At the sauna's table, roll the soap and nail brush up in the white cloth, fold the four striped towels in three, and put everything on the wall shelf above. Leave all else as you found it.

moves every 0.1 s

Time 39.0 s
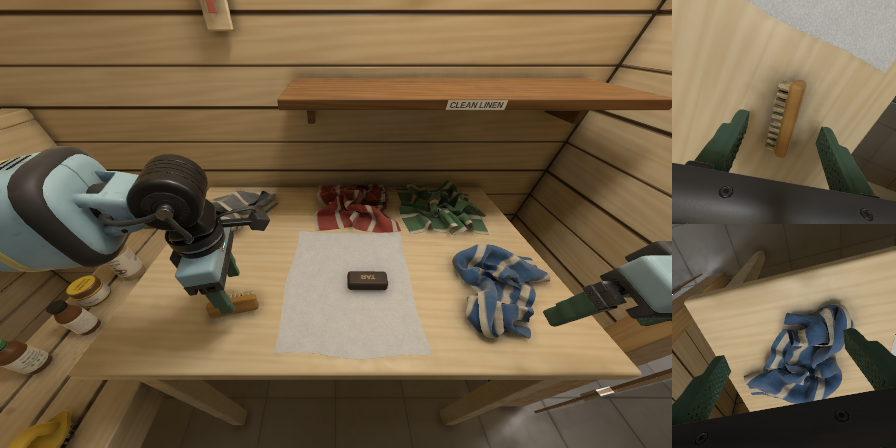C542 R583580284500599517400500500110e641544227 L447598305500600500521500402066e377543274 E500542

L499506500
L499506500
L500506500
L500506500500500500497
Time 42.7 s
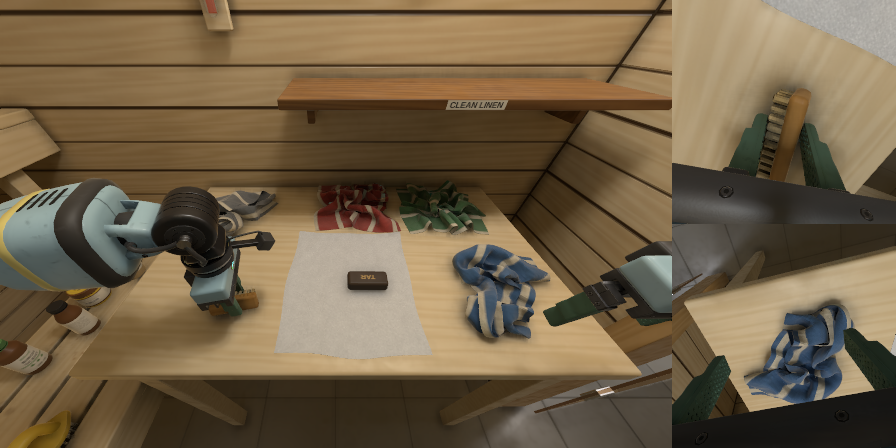C542 R583580284500599517400500500110e641544227 L447609305500600500520500402033e377549274 E500542

hold
L500500500500500500497
hold
L500500500500500500497
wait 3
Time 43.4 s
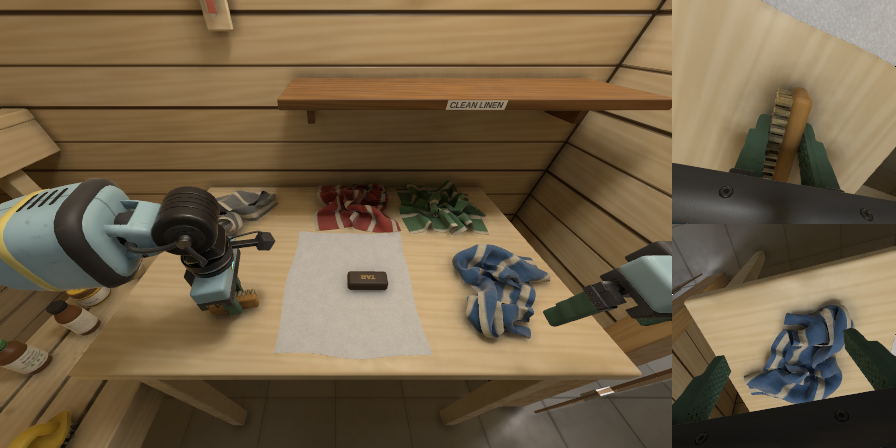C542 R583580284500599517400500500110e641544227 L447609305500600500520500402027e377549274 E500542

L502491500500499500497
L505483500
L511483501500501500500
L516488502500503500500e512491510
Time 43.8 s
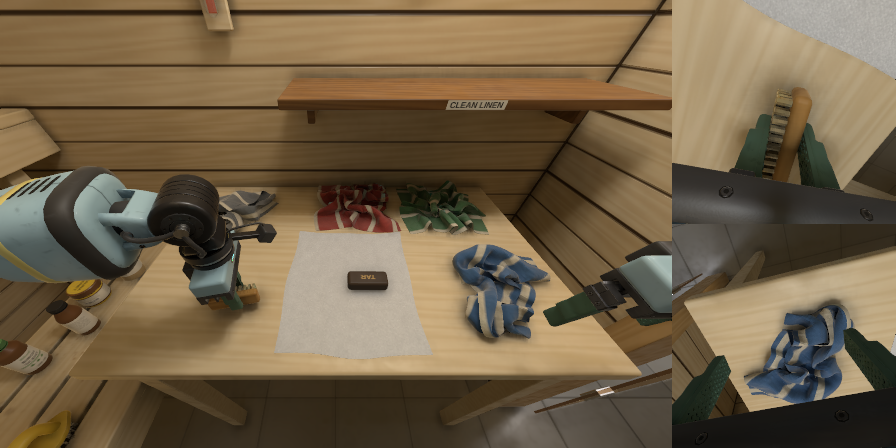C542 R583580284500599517400500500110e641544227 L449604305500600500520500402027e378547275 E500542

L523494506500504500500e519493515
L528498509499504500500
L532501512499505500500
L536500514500505499500
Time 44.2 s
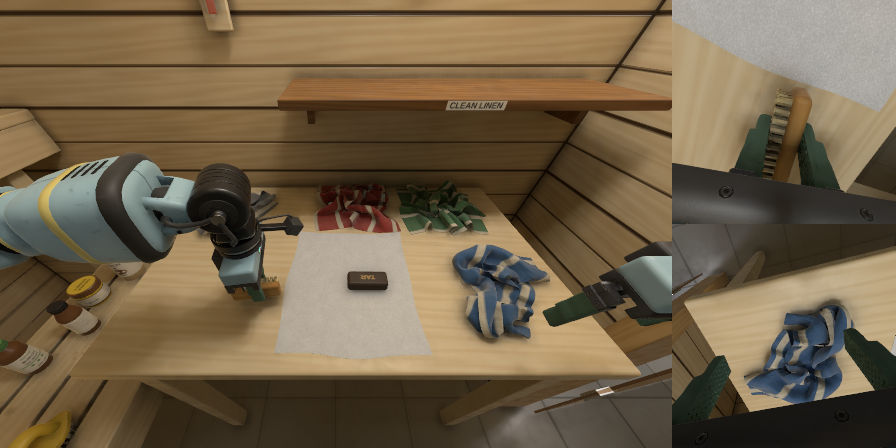C542 R583580284500599517400500500110e641544227 L459602308500600499515500401027e388545283 E500542

L538500515501505499500
L539500515501505500500
L538501513500505500500
L536501511500505500500
